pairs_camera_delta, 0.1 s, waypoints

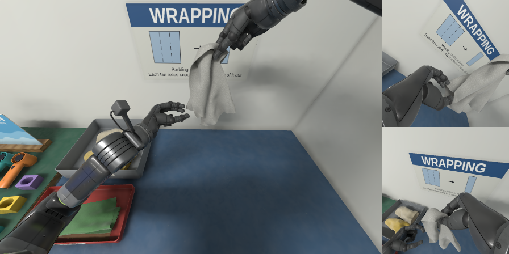R 70 -195 352, -57 59 57, -1 -70 72, 0, tips 17 37 126, 24 51 126, 7 50 126, -10 43 56, -22 42 51. L -26 -48 439, 92 -15 37, 38 61 -70, 28, tips 15 -25 125, 24 -68 126, 6 -68 125, -10 -40 66, -21 -39 59. Base. Head 0 42. Camera 1396, 0 -72 -69

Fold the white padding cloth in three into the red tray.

R: position x=+0 y=-1 z=+0 rotation rx=+0.0 ry=+0.4 rz=+0.1 thumb thumb_x=+4 thumb_y=+45 thumb_z=-24 index index_x=-6 index_y=-21 index_z=-10 middle middle_x=-3 middle_y=-19 middle_z=-13 ring ring_x=+0 ring_y=+0 ring_z=+0 little little_x=+0 little_y=-1 little_z=+1 | L: position x=+5 y=+0 z=+1 rotation rx=-0.1 ry=+0.6 rz=+0.5 grip=-1 thumb thumb_x=+0 thumb_y=-1 thumb_z=-1 middle middle_x=+0 middle_y=+0 middle_z=+0 ring ring_x=+0 ring_y=+0 ring_z=+0 little little_x=+0 little_y=+0 little_z=+0 | base forward=+0 left=+0 turn_left=+0.0 | head pan=+0.0 tilt=+0.6
